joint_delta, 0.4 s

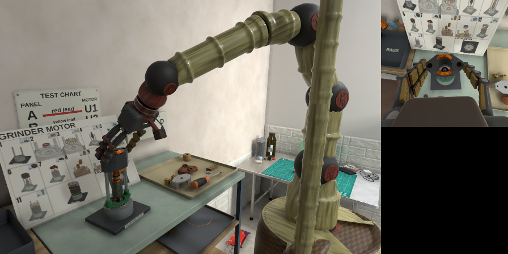R joints -67 -2 21 96 -42 45 74, 396 515 213, 60 20 -77, 32 -95 0, 90. Torso joints 64. Camera -244 781 440, 74 -64 -22, -65 -76 0

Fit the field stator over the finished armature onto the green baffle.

R498499506504490495513488
